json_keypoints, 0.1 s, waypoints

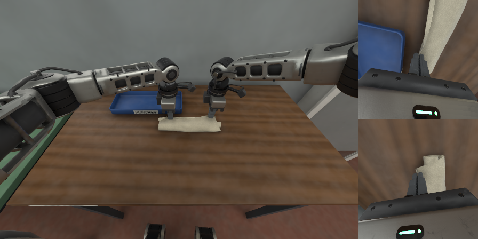R 518 -113 892, -1 0 -100, -100 -4 1, 2. L 500 61 893, 0 0 -100, -100 -4 0, 2. Base. Head 3 49. Camera 118 4 1308, 66 3 -75, 5 -100 0
{"right": {"points": [518.2, -113.4, 1012.5, 528.6, -113.1, 892.4, 506.6, -113.8, 892.5]}, "left": {"points": [500.7, 61.6, 1013.4, 489.1, 61.1, 893.5, 511.1, 61.9, 893.4]}, "base": [0.0, 0.0, 0.000], "head": [0.052, 0.849]}

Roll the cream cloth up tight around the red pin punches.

{"right": {"points": [519.6, -113.8, 1011.1, 535.7, -112.7, 891.1, 503.7, -114.3, 891.1]}, "left": {"points": [502.3, 62.2, 1012.3, 485.7, 61.3, 892.4, 517.7, 62.4, 892.2]}, "head": [0.065, 0.849]}
